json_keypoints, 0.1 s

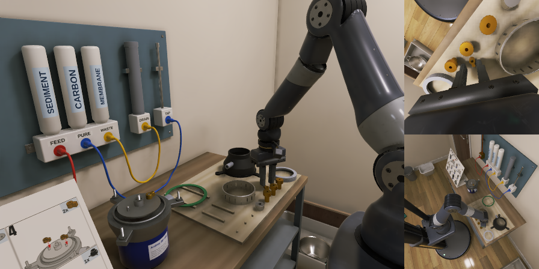R 431 -157 39, 0 0 -100, 49 87 0, 24. Base. Camera 100 582 457, 61 -73 -29, -77 -63 -4
{"arm": {"points": [430.6, -156.4, 158.7, 419.7, -175.9, 38.7, 441.5, -137.1, 38.6]}, "base": [0.0, 0.0, 0.000]}

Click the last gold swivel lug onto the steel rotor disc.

{"arm": {"points": [428.6, -153.6, 154.7, 417.7, -173.1, 34.7, 439.2, -134.1, 34.7]}, "base": [-0.1, 0.0, 0.000]}
